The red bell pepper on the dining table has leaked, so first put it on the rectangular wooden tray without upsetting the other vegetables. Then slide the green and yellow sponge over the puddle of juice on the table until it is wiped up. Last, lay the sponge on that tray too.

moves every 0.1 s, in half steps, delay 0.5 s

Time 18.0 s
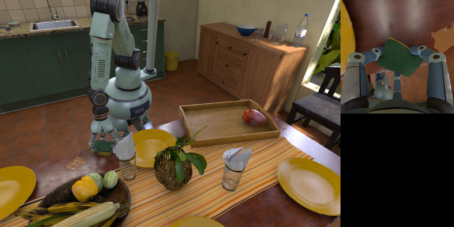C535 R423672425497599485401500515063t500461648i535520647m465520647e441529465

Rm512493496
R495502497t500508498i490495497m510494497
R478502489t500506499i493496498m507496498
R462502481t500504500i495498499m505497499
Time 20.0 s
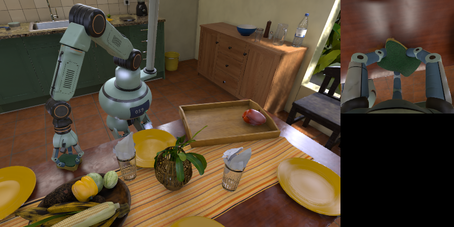C535 R390672403498599485401500515047t500468646i527515646m472516646e423540457

R545502544m503497499
R546502546t500505499i494496499m505496499
R546502546t500508498i489493497m509494497
R544502546t500509498i487492497m511493497
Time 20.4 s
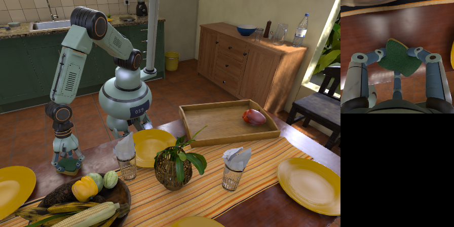C535 R395672398497599485401499515052t500467647i530518647m471517647e425542455

R543502544
R543502542t500507498i490494497m509494497
R539504537t500504499i493496498m506496498
R531502531t500503499i495497498m504497498
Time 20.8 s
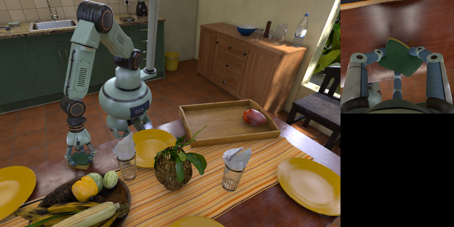C535 R405672407497599484401499515054t500466647i531519647m470518647e431537458

R515502517i496497499m503497499
R504502505t500502499i496497499m503497499
hold
Rt500504499i493496498m505496499
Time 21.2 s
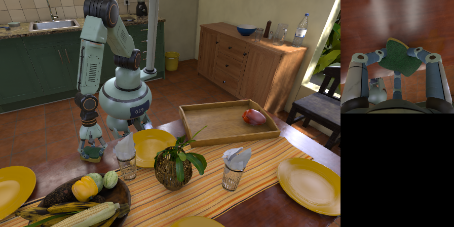C535 R415672417497599484401499515048t500468646i529517647m473517646e437532462

R497502497t500508498i489494497m509494497
R483502484t500510498i487492497m511492497
R469502469i487492496m512492496
R460502459i490494497m510494497
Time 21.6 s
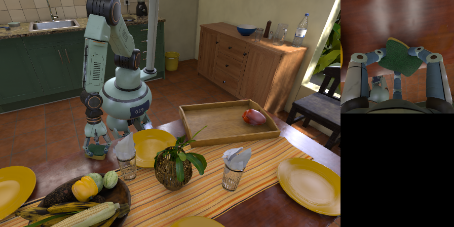C535 R417672420497599484401499515053t500466647i531518647m471518647e438531463

R456502454t500506499i494497498m507496498
R454502454t500504499i496498499m505498499
R454502454t500503499i497499499m504498499
R452500453t500503499i497499499m504499499
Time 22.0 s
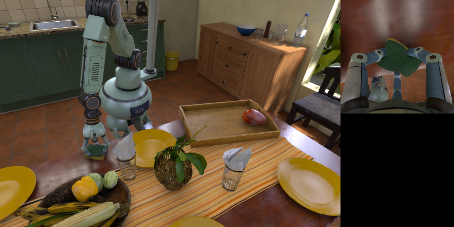C535 R414672417497599485401500515047t500468646i527515646m472515646e437532462

R452502453t500503499i497499499m504498499
R452502455m504498499
R452500459t500505499i495497499m506497499
R454502477t500509498i491495498m510495497
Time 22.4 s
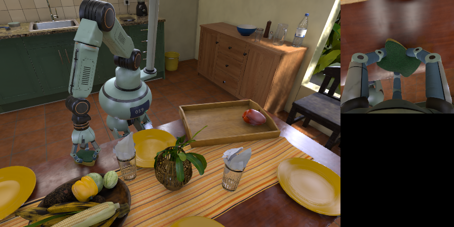C535 R406672409497599485401500515049t500467647i528515646m471516647e433535459

R458502499t500511497i488493497m513493496
R475502523m513493496
R494500537t500509498i490495497m510495497
R518502543t500506499i493497499m507497499
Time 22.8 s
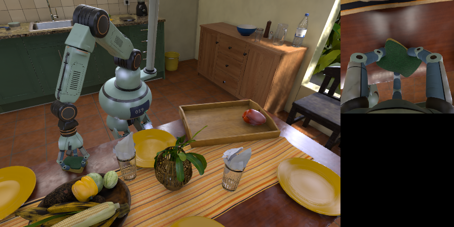C535 R397672400498599485401500515053t500465647i529517646m469517647e427540455

R535502544t500504499i495498499m504497499
R543502544t500503499i496498499m503498499
R543502544t500502500i496498499m503497499
R543502542i496497499m503497499
